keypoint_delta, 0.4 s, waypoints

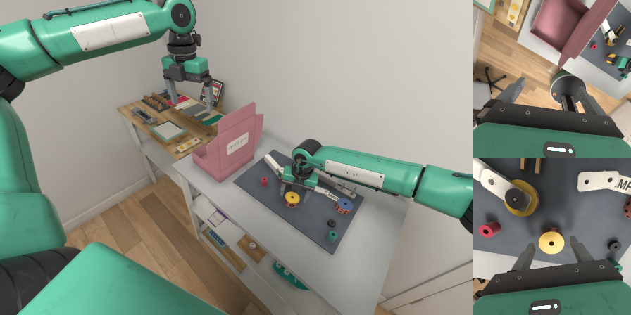R 213 584 435, 0 100 0, 93 0 -36, 74. L -131 254 518, 0 100 0, 92 0 -40, 110. Base. Camera 635, 0 67 74, 100 0 0

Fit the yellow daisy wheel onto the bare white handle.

R500521500 L500500500500500500500500500 B500500500
